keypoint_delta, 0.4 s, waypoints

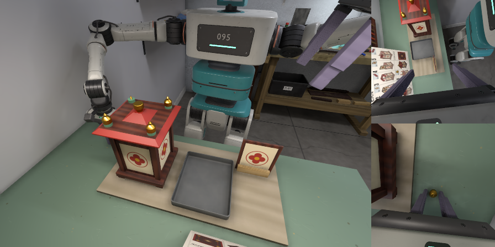R -309 537 543, 0 100 0, -96 0 27, 38. L 281 143 378, -30 95 9, 29 0 96, 128. Base. Camera 552, 0 62 78, 100 -1 0

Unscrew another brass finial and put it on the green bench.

R504410494496500479502500520 B500500500
